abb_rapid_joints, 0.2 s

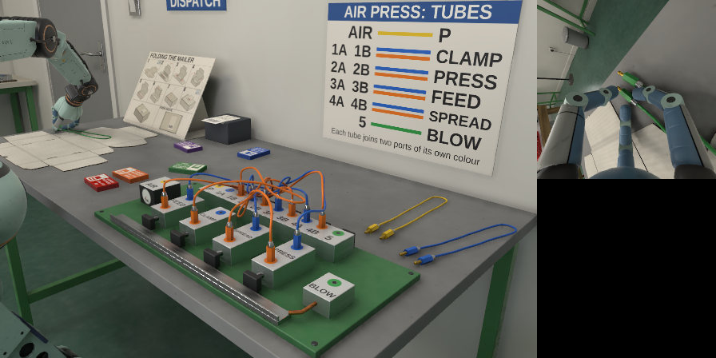R joints -31 76 42 54 45 83, 559 539 7, -1 72 -70, 1 -70 -72, 25, tips 0 -22 147, 15 10 146, -19 9 146. Torso joints 292. Base. Camera -435 -1025 406, 79 51 -34, 54 -84 0
MoveAbsJ [-31.2,76.4,41.5,54.3,44.9,83.4], vmax, fine, tool0;
g_MoveTo 24.6;
Set_thumb [0.0,-21.6,146.6];
Set_index [15.0,9.8,145.6];
Set_middle [-19.4,9.0,146.5];
Set_torso [292.3];
Set_base [0.0,0.0,0.0];

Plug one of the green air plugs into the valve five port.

MoveAbsJ [-31.3,78.0,39.4,53.7,45.2,84.2], vmax, fine, tool0;
g_MoveTo 31.6;
Set_thumb [0.0,-21.0,146.5];
Set_index [16.1,11.2,148.1];
Set_middle [-14.3,11.9,147.5];
Set_base [0.0,-0.1,0.0];
